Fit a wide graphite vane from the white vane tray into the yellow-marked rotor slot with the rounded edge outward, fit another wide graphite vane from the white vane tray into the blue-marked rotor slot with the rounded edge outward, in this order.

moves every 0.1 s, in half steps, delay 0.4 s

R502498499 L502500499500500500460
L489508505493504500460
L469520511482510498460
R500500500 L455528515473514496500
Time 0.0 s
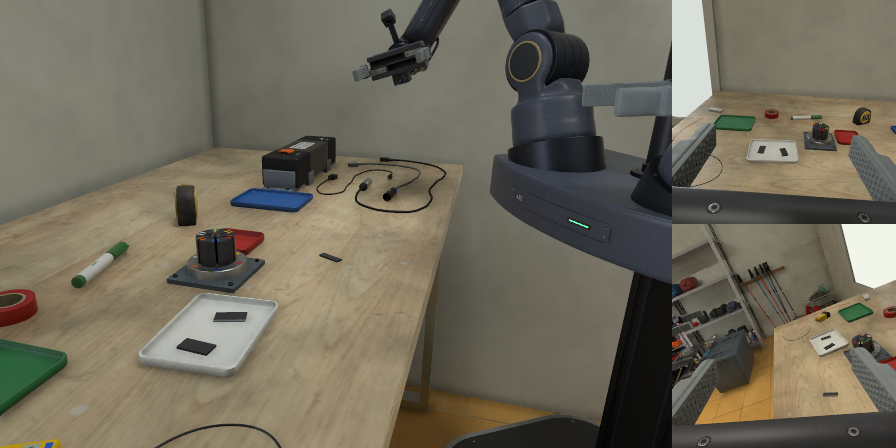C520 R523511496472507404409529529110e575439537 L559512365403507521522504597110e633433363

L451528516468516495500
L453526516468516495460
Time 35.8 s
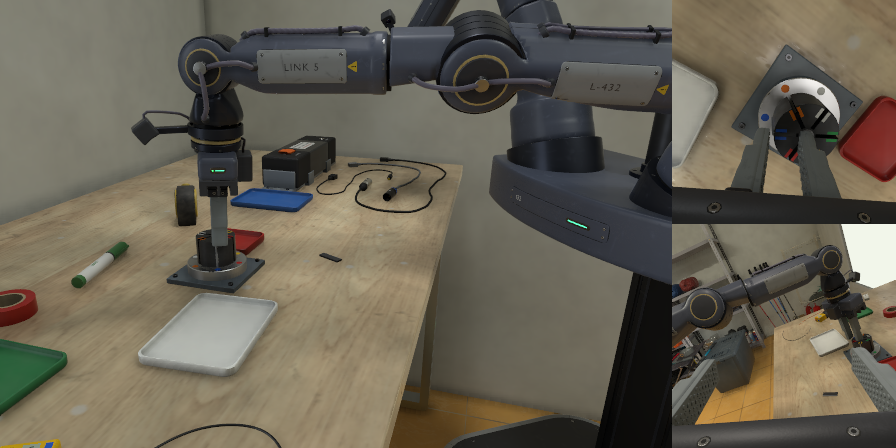C520 R523511496472507404409530529110e576439537 L462567416495600507475492596023e543506405

L506498501500500500497
L505498504
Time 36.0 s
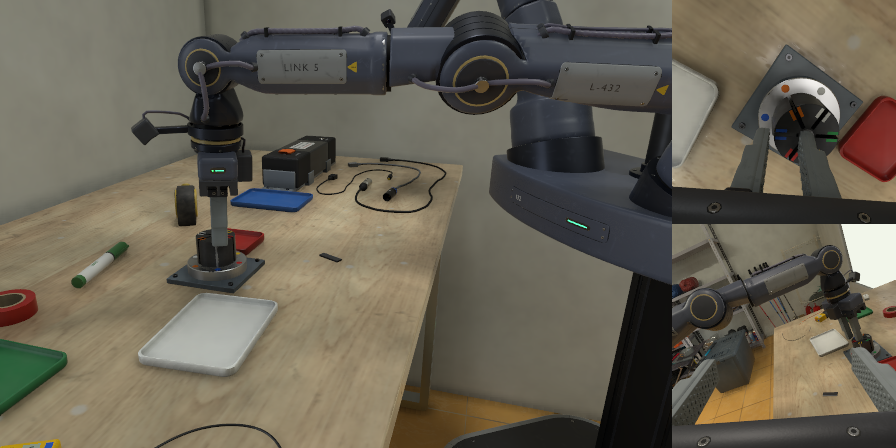C520 R523511496472507404409530529110e576439537 L462567416495600507475492596023e543506405

L504498507
L503498505
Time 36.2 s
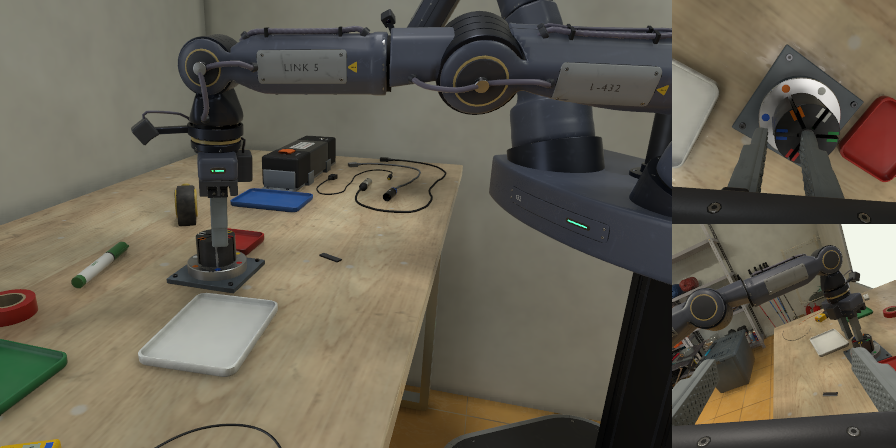C520 R523511496472507404409530529110e576439537 L462567416495600507475492596026e543506405

hold
hold
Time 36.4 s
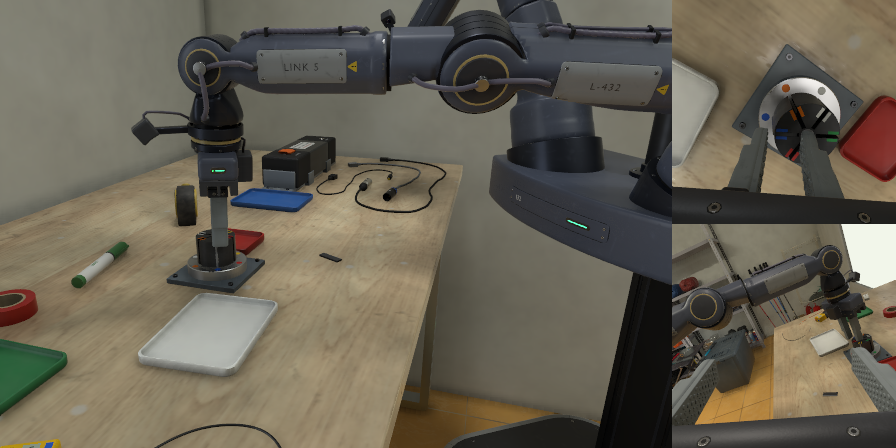C520 R523511496472507404409530529110e576439537 L462567416496600507475492596026e543506405

L506472501501500502500
L512450500502500503500
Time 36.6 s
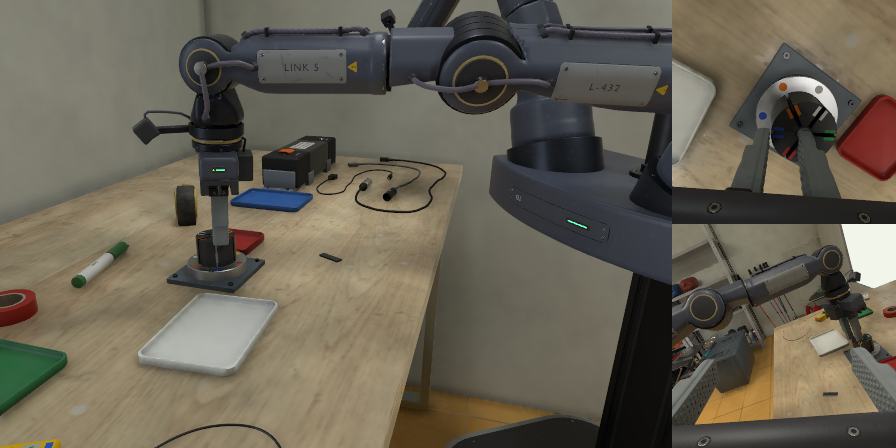C520 R523511496472507404409530529110e576439537 L462567417495600507475492596023e543506405

L522444497505500508500
L531460496508500512500
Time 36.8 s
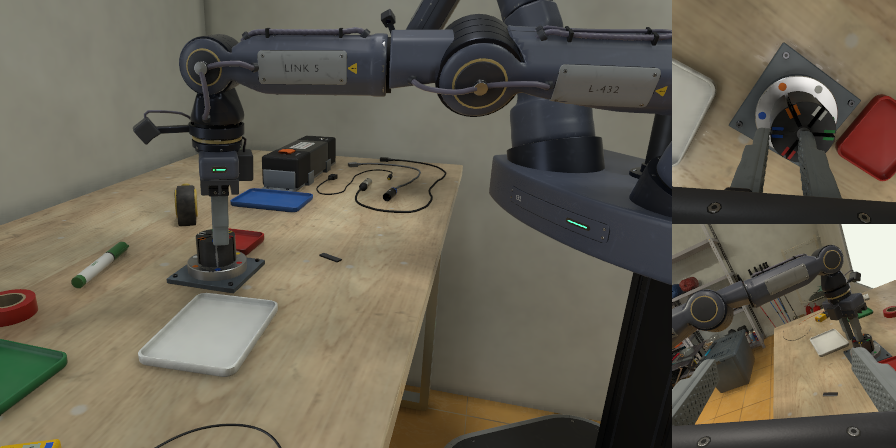C520 R523511496472507404409530529110e576439537 L462567417495600507474493596023e543507406

L534464497510500512500
L534468497510500512500
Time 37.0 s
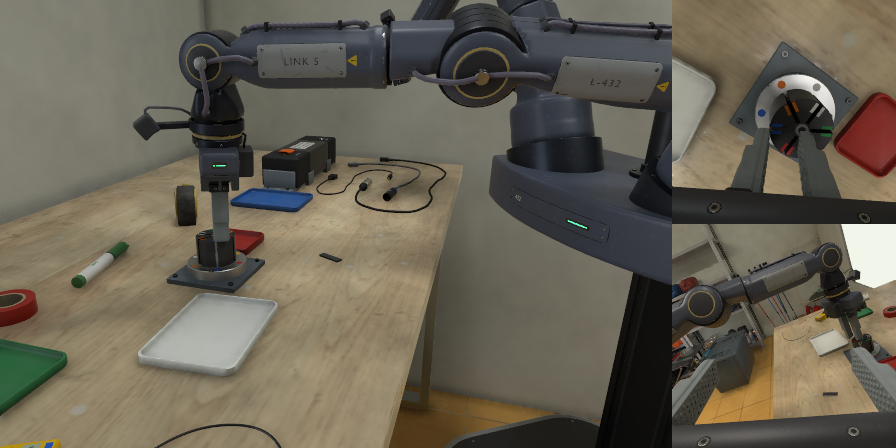C520 R523511496472507404409530529110e576439537 L462563417495600507475492596023e543504405

L541464497513500516500
L555460497516500521500e561406448
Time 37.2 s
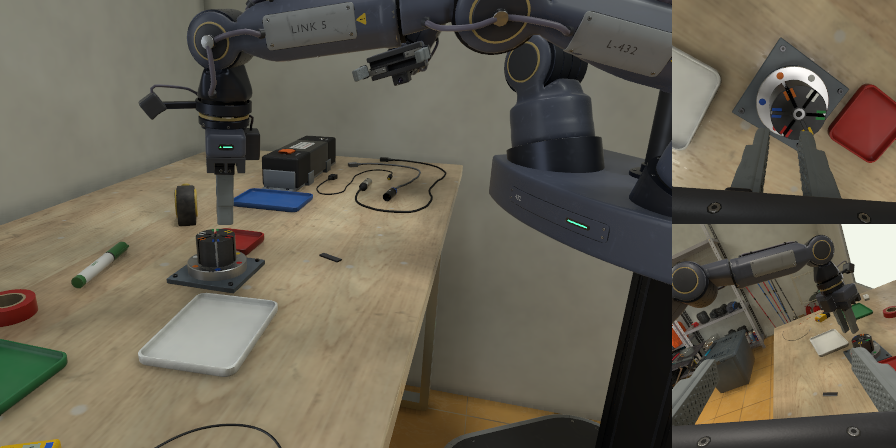C520 R523511496472507404409530529110e576439537 L465558417491599509475489596023e545490399

L570458497518500524500
L582458497519500526500
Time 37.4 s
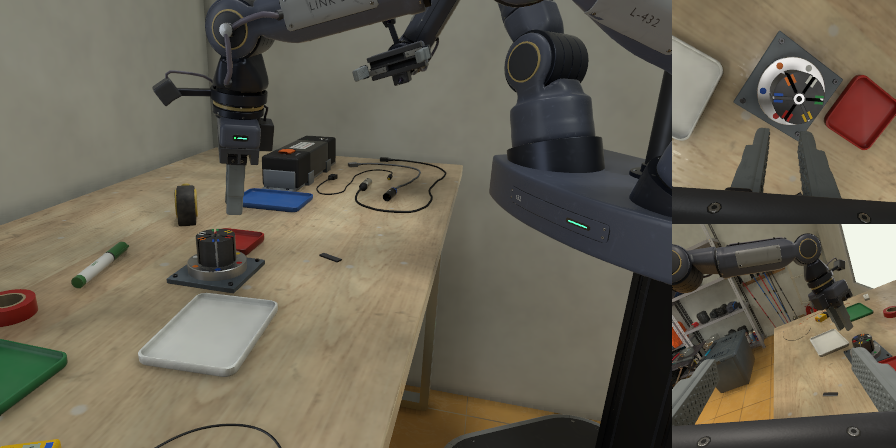C520 R523511496472507404409530529110e576439537 L469554417485598514476483595023e551474391

L582458497518500524500
L569460495514500517500
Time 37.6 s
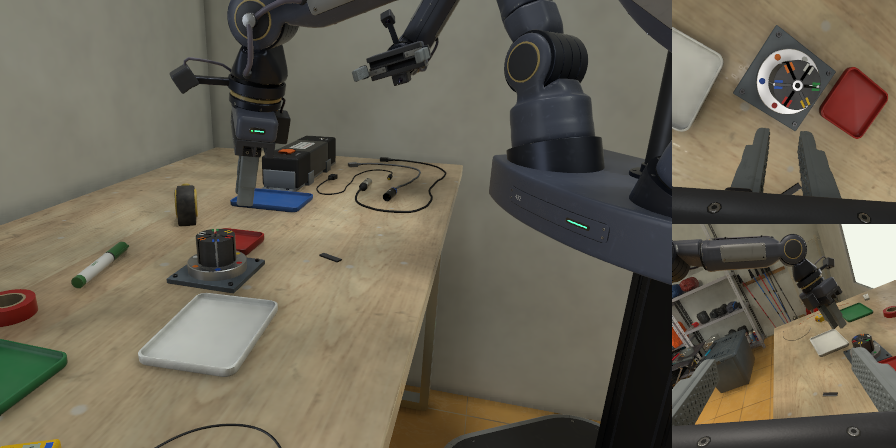C520 R523511496472507404409530529110e576439537 L472551417480596518477478595023e553469388

L547472498509500511500
L523486499
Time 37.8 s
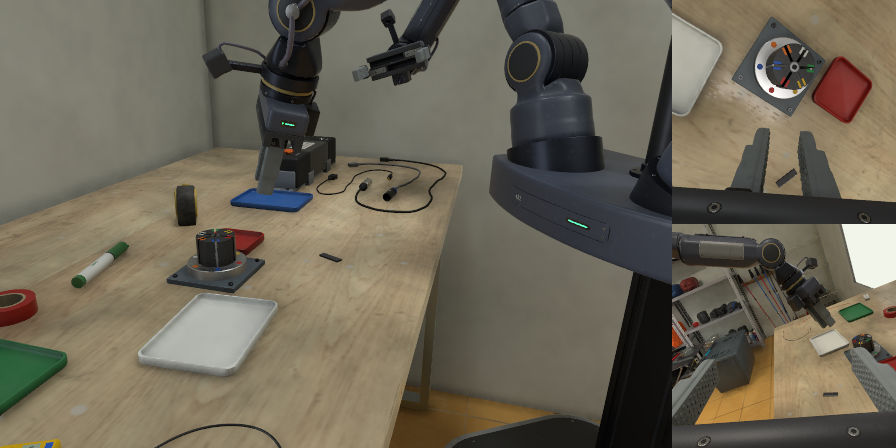C520 R523511496472507404409530529110e576439537 L482545416468591526480467592023e566454379

L506498498500500500500
hold
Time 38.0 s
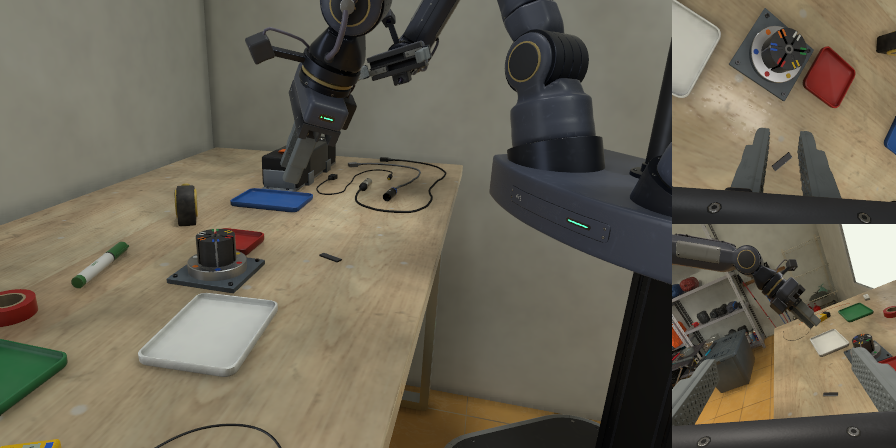C520 R523511496472507404409530529110e576439537 L488541416463588530482462591023e571450375

L503500501
hold
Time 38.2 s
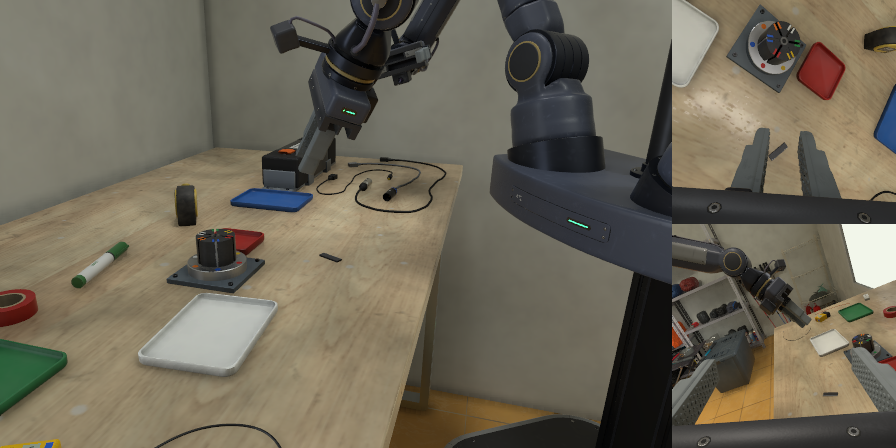C520 R523511496472507404409530529110e576439537 L492539416459586532483459589023e577447372

hold
hold
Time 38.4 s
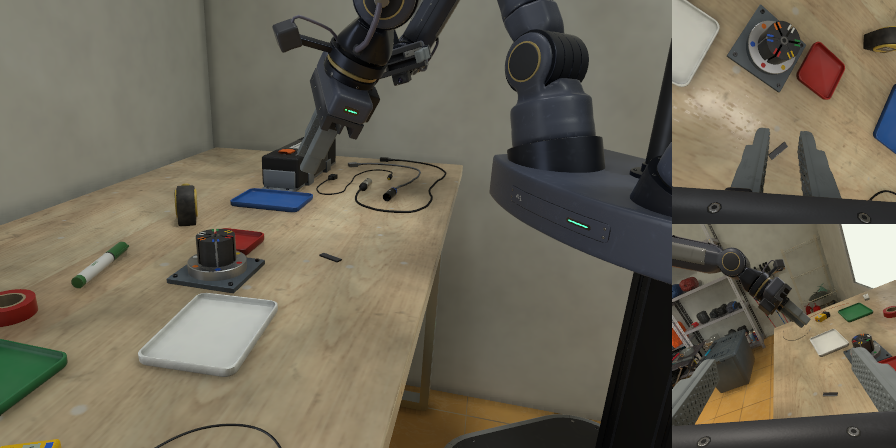C520 R523511496472507404409530529110e576439537 L492539416460586532483459590023e577446372

hold
hold
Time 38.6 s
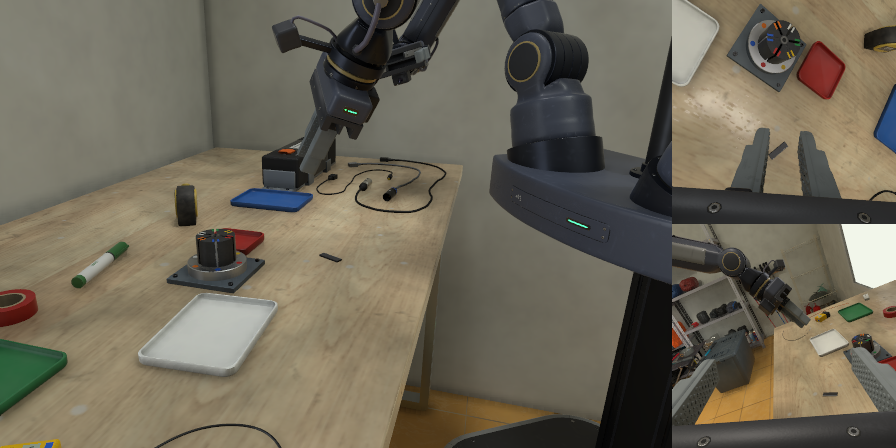C520 R523511496472507404409530529110e576439537 L492539416460586532483459590023e577446372

hold
hold
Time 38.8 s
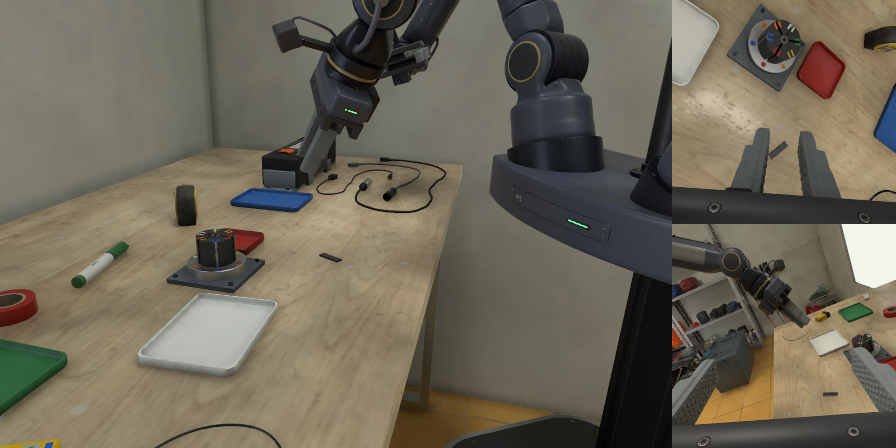C520 R523511496472507404409530529110e576439537 L492539416460586532483459590023e577446372

hold
hold
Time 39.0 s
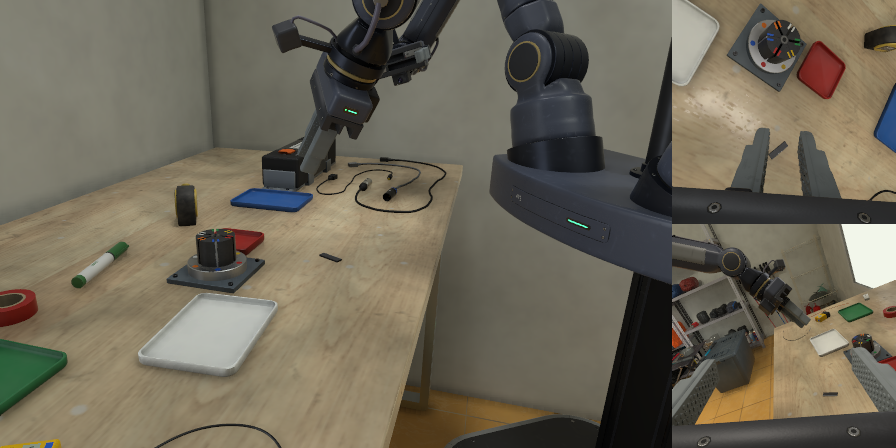C520 R523511496472507404409530529110e576439537 L492539416460586532483459590023e577446372

hold
hold
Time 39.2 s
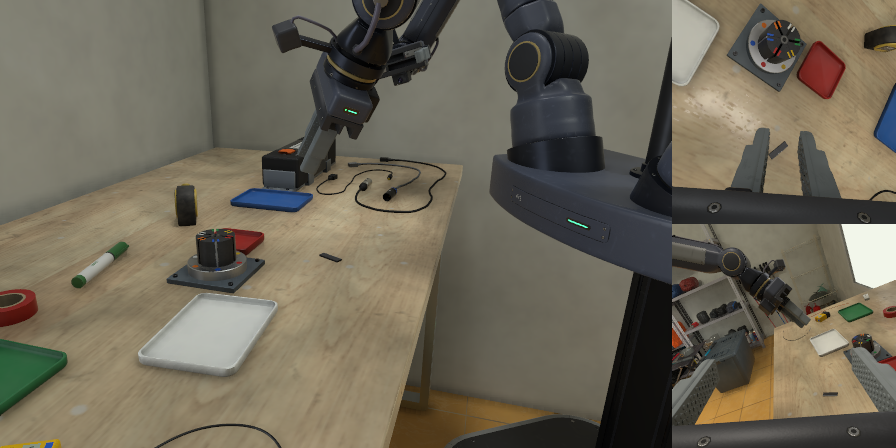C520 R523511496472507404409530529110e576439537 L492539416460586532483459590023e577446372

done
